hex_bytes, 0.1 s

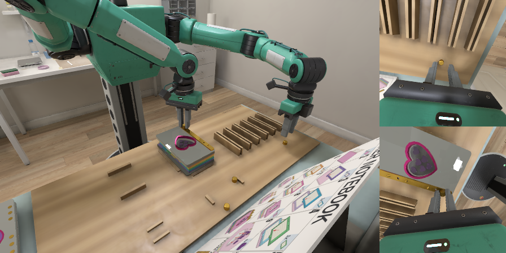R -20 376 590, 0 100 -1, -92 0 40, 13. L 331 390 564, 0 100 0, 79 0 61, 27. Base. Camera 449, 0 55 84, 100 0 0

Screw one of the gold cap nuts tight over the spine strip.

8008008007FB802819C98800800800800800800C17800800800
